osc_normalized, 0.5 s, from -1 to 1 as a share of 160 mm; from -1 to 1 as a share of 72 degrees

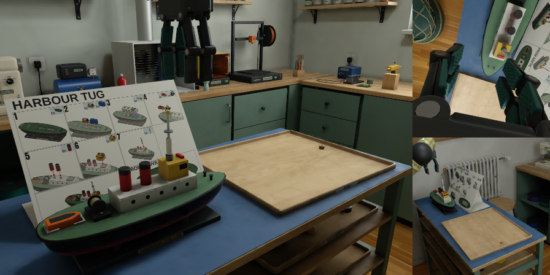R 702 -146 335, -1 0 -100, 93 -36 -1, 60. Camera 363 333 407, 50 -80 -31, -85 -53 -1

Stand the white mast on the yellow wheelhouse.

done
